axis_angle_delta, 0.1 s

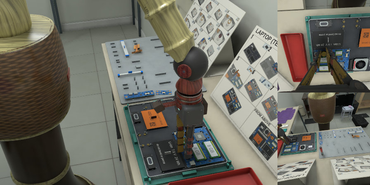R 557 -377 901, 0 -1 -100, -9 100 -1, 18. Camera 384 -1005 1539, 6 82 -56, 99 -10 -5

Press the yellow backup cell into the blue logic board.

position: -0.1 0.0 -0.4; rotation: 0.09 -0.01 -1.00 0.2; gripper: 1.3
